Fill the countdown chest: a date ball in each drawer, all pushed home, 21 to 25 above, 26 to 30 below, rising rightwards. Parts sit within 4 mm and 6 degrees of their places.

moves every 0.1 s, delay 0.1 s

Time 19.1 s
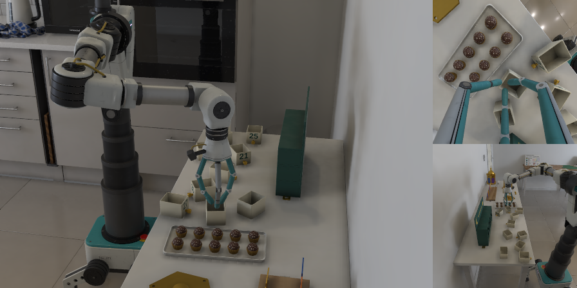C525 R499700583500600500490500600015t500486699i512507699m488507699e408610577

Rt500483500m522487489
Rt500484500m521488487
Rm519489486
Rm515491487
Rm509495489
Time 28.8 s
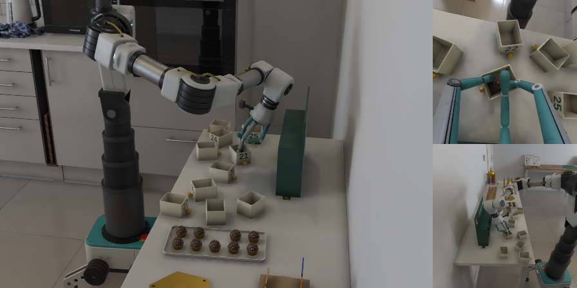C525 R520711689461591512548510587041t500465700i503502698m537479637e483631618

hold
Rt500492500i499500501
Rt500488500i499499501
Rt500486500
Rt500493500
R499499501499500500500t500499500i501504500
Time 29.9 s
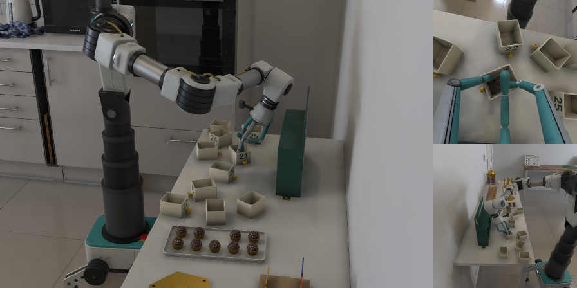C525 R520711689461591511548510587044t500465700i504507697m537479637e483631618

Rt500493500i499494501
Rt500492500i497493500
Rt500494500
Rt500496500
Rt500498501
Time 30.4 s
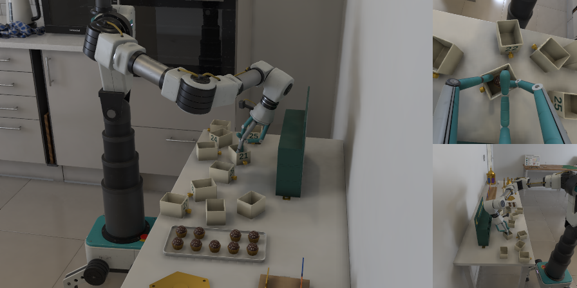C525 R520711689461591511548510587044t500462699i504503698m537479637e483631618

hold
Rt500501500
hold
R500493501
R499487501t500498500
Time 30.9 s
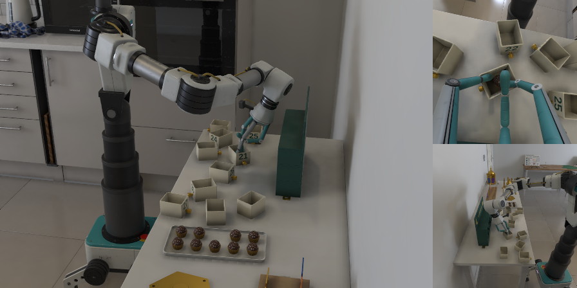C525 R520711689461591511548510587044t500461700i503502698m537479637e483631618

R499479501
R499475499t500498500
R499472488e496484489
R498470474t500499500
R496473454499499500500
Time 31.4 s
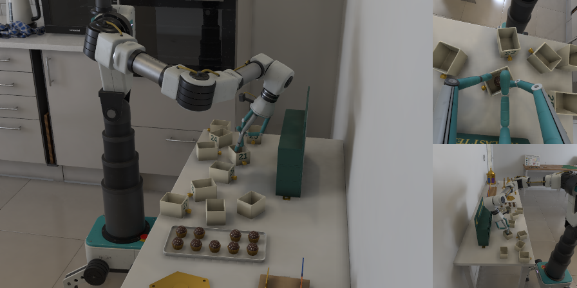C525 R520704688461591511548510587045t500459700i503502698m537479637e483628617

R495479436499498501500
R494487424498498501500
R494493418498498501500e469489468
R494496416497498501500
R493498416497497502500
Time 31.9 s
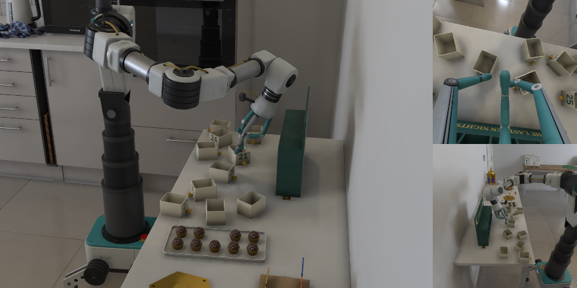C525 R519696662460591509547511588046t500458700i503502698m537479637e472622604

R494498417497497502500
R493499417497497502500
R494498416497497501500e478494484
R493498416497497501500e479494486
R494498416497498501500e482495489
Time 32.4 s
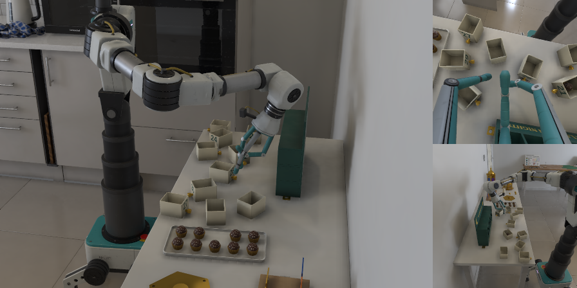C525 R517696627458590505543515589046t500458700i503502698m537479637e461619594

R493499417497498501500e487497492
R494500416497498501500e491498495
R493502417497497500500e495500497
R494508422497498500500e502502501
R494515430497498500500e508507505
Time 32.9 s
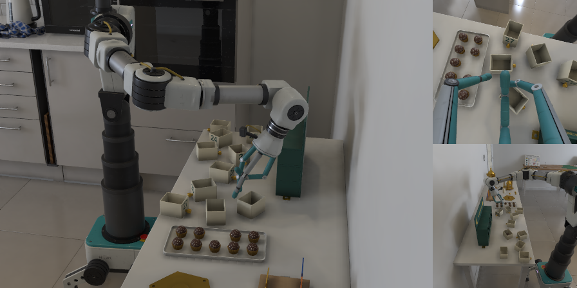C525 R516696591456590501540518590046t500458700i503502698m537479637e455617590

R496521448
R496525469
R497520486
R498511496
hold
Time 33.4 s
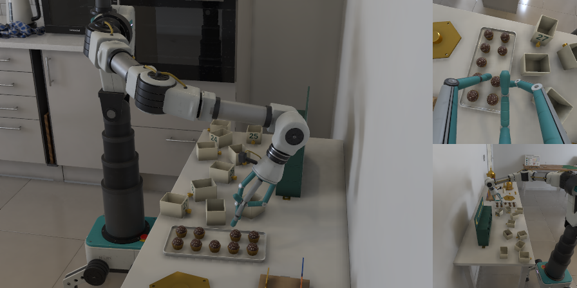C525 R515705570456590499539520590046t500458700i503502698m537479637e458621592

hold
hold
R498504500
R497510498499499500500
R497515497
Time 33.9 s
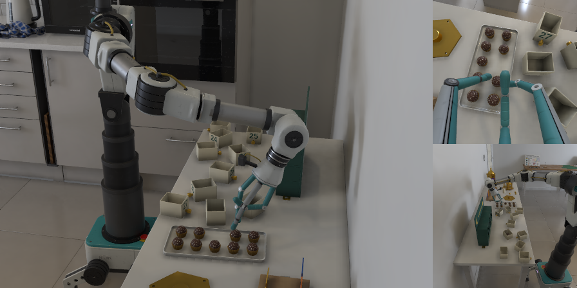C525 R515707569456590498539520590046t500458700i503502698m537479637e458621592

R498515498
R498514499
R498512500
R498508501
hold
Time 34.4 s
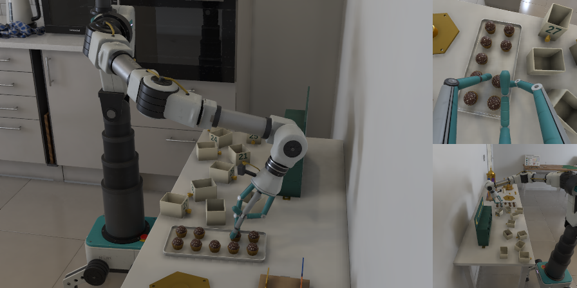C525 R514713568456590497538521590046t500458700i503502698m537479637e459624593

hold
hold
hold
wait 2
Rt500506500
hold
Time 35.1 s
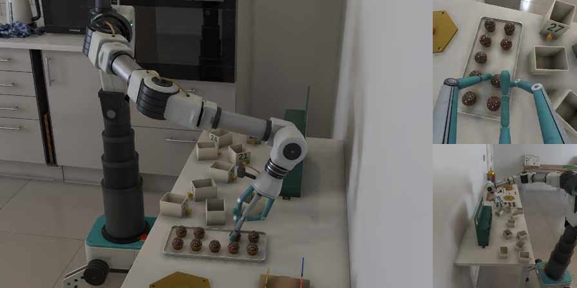C525 R514714568456590497538521590046t500458700i503502698m537479637e459625594

Rt500506500
Rt500507499i499498499
Rt500509499i499497499
Rt500509498i499495498
Rt500509498i499493498
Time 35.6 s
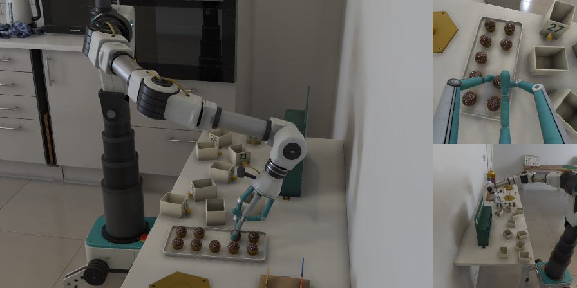C525 R514714568456590497538521590042t500465700i503504698m537479637e459625594

Rt500507498i498491497
Rt500505499i497488497
hold
hold
R499491502
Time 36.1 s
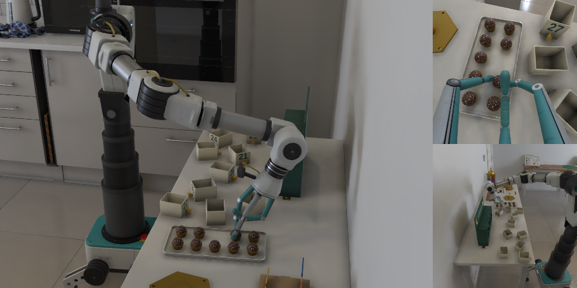C525 R514714568456590497538521590042t500464699i504502698m537479637e459625594

R499484505
R500474517500501500500
R501469532500503500500
R502468552501505500500e495488495
R503472568501506500500e495489496
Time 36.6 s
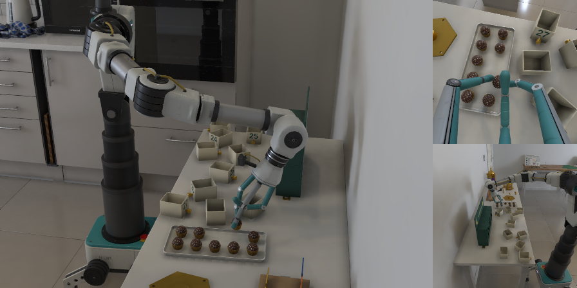C525 R515707574456590498540521589042t500464699i503502698m537479637e457622592

R504477579502507499500e498492498
R503482583502508500500e504498502
R504485585502509500500e508499505
R504488586502509500500e511500507
R504491586502510499500
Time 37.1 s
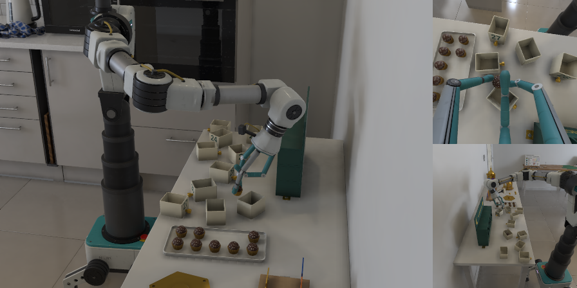C525 R516699607457590504549519585042t500464699i503502698m537479637e456619591

R504492586503510499500
R504494586503511499500
R505495585502511499500
R506495585502511499500e524504518
R506496586502511499500e525505520
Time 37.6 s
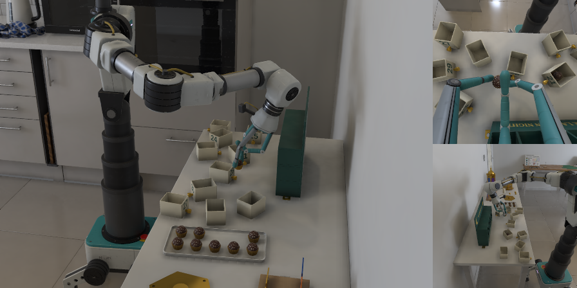C525 R518696643460591512561517577042t500464699i503502698m537479637e463620595

R507498585502511499500e527505523
R508499585503511499500e529506526
R510501585502511499500
R513501585502511498500
R516502584502510498500
